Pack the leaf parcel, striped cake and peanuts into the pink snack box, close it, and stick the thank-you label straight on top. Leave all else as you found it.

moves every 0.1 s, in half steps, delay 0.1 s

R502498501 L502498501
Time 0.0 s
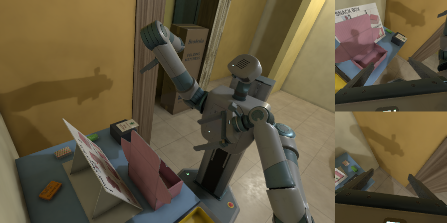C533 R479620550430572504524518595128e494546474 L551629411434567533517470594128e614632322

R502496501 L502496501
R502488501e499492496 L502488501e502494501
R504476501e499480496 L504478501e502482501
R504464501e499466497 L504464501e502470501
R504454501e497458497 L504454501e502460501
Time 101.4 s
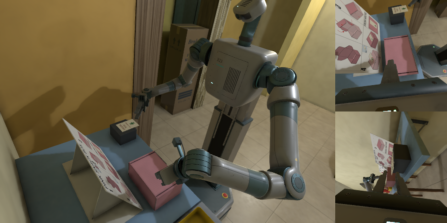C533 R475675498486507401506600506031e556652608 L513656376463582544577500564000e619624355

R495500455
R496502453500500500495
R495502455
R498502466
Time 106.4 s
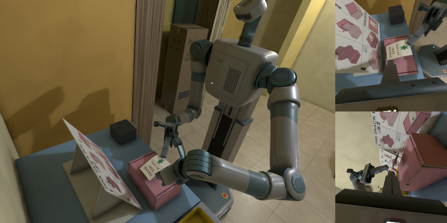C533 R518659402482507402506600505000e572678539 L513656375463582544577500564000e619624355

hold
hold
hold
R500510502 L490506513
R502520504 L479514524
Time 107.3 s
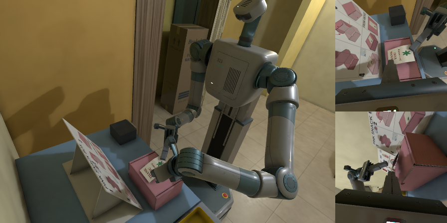C533 R518665403481507402506600506000e572678542 L507661382463582544577500564000e614627358

R504518502 L467526536
L472528529500500500500
L483528520
L493528511
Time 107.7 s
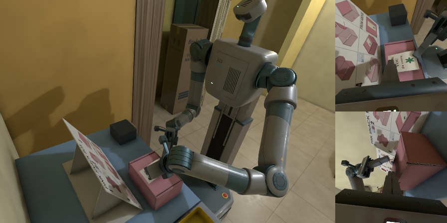C533 R519668403481507402506600505000e572678543 L502666387464582544578500563000e610629360

R500498502 L497526506
L500526504
L500518502
hold
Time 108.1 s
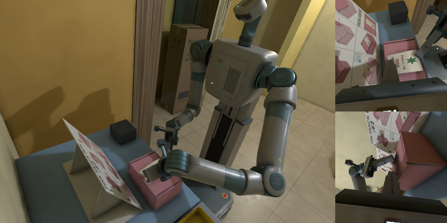C533 R519668403481507402507600506000e572678543 L502671387464582545578500563000e609631362

L500500502
hold
hold
hold
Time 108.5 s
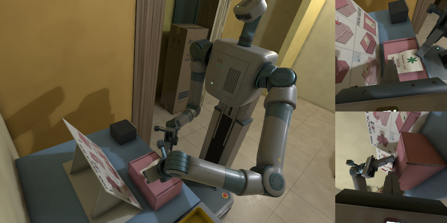C533 R519668403481507402507600506000e571678543 L501671387464582544578500563000e609631362

L500500502
L500502502
hold
hold
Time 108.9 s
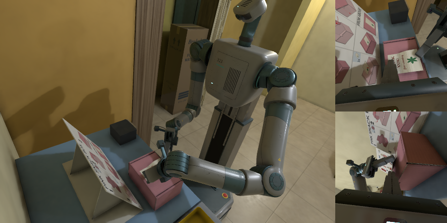C533 R519668403481507402507600506000e572678543 L501672387464582545578500563000e609631362

R502494502500500500513
R502490502e494500499
Re494500499
R502494504
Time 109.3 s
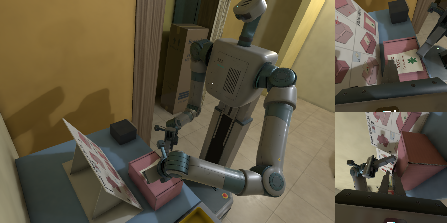C533 R519667403480507402507600506013e571678543 L501672387464582544578500563000e609631362

R512496518
R522498533
R533498546
R536502551
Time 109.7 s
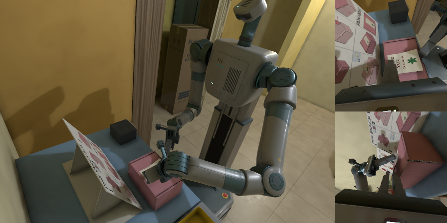C533 R522667407480507402507600506013e575677547 L501672387464582544578500563000e609631362

R535518542
R531540530
R519558510
R509562495
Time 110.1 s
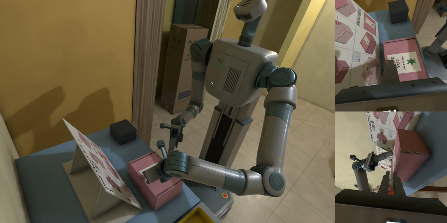C533 R527671412480507402507600506013e577676554 L501672387464582544578500563000e609631362

R496548481e454506499
R489528476e461506485
R490510481e476506483
R495502491e491502487
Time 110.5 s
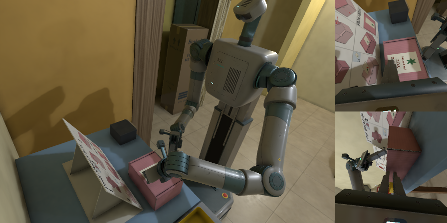C533 R526679409480507402507600506013e570677554 L501672387464582544578500563000e609631362

Re499502494
hold
hold
L507500507
L512502514
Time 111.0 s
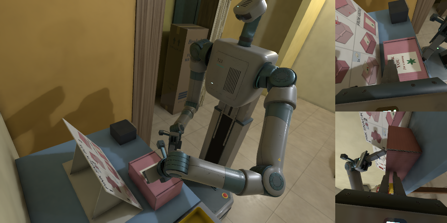C533 R526679408481507402507600506013e570677554 L501672387464582544577500563000e609631362

L518502516
L520502518
L520502519
L520502518
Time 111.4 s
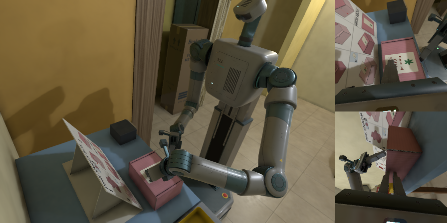C533 R526679409481507402507600506013e570677554 L504672390464582544577500563000e612632362

L518502518
L520504518e513512506
L520504518e511512505
L520502520
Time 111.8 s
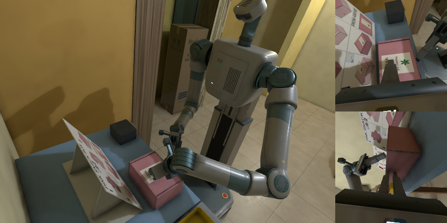C533 R526679409481507402507600506013e570677554 L507672392463582544577501563000e615634362

L520502518
L520502518
L518502516
L518502516
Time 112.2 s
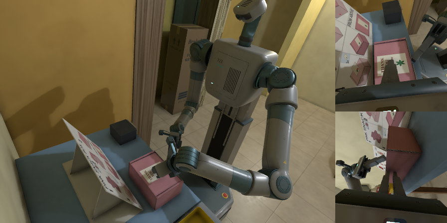C533 R526679409481507402507600506013e570677554 L511672395463582544577500563000e618635362

L518502516
L518500518
L518500518
L518500518
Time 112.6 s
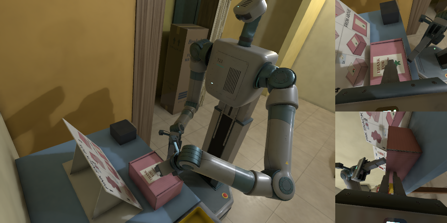C533 R526679409480507402507600506013e570677554 L514672397463582544577501563000e621636362

L518500516
L518500516
L518500516
L518500518
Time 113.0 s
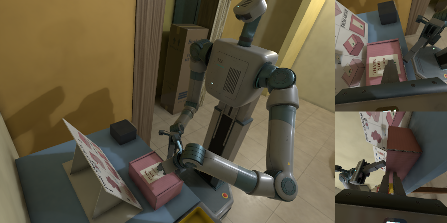C533 R526679409481507402507600506013e570677554 L517673399463582544577501564000e624636362

L518500518
L516500516
L511500511
hold
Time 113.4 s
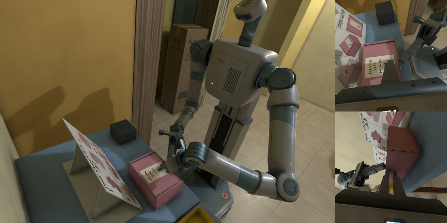C533 R526679409481507402507600506013e570677554 L519673402463582544577501563000e625637362

hold
hold
R504498519 L504480497
R508494537500500500517 L509456489500500500520
R513478562 L521426474
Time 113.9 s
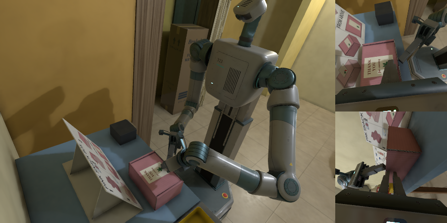C533 R526679411481507402507600506028e571677556 L520670401464582544577500563000e626636361

R515458578498500500527 L533408460500500500540
R518438587 L547400447500500500528
R518428585498500500524 L552400438500500500536
R516422583e541474559 L556404436
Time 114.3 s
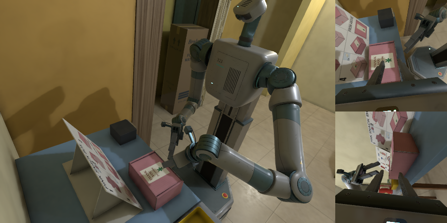C533 R529670425481507402507600506079e577673568 L527654392463582544577500564076e631627354

R515424576500500500511e534474556 L554408438500502500514
R512436564e525478547 L545422447
R510452548 L535440462
R505472529 L519466480
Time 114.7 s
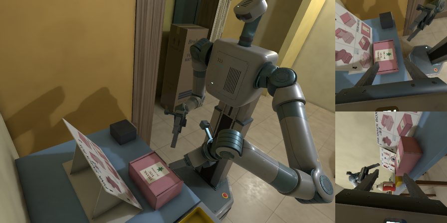C533 R531659436481507402507600506090e583669576 L535640382463582544578501563090e638618349

L509482491
hold
L500498502
R502498502
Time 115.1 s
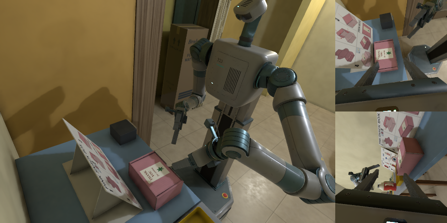C533 R532657438481507402507600506090e584668578 L536638381464582544578500563090e638616349

hold
hold
hold
L500500504
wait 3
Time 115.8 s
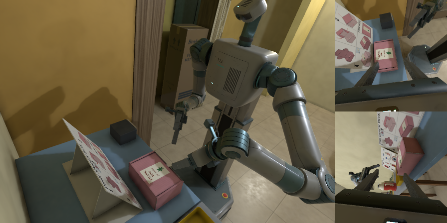C533 R532657438481507402507600506090e584668578 L536638381464582544578500563090e638617349

hold
hold
hold
hold
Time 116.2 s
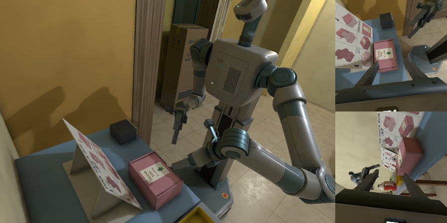C533 R532657438481507402507600506090e584668578 L536638381464582544578500563090e638617349

hold
hold
hold
hold
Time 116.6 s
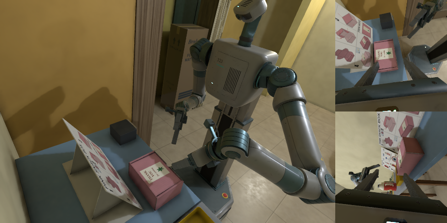C533 R532657438481507402507600506090e584668578 L536638381464582544578500563090e638617349

done
